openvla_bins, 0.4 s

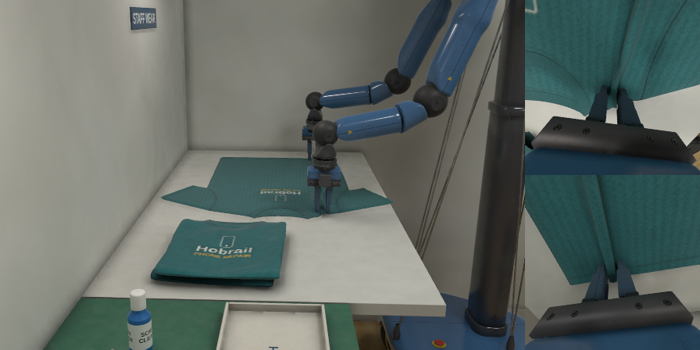R 204 -72 2256, 0 96 27, -100 -2 4, 20. L 177 97 1660, -1 96 27, 100 2 -4, 21. Base. Camera 559, 0 -96 -27

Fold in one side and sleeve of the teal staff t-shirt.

128 128 128 128 128 129 43 128 128 128 129 128 127 46 128 128 128
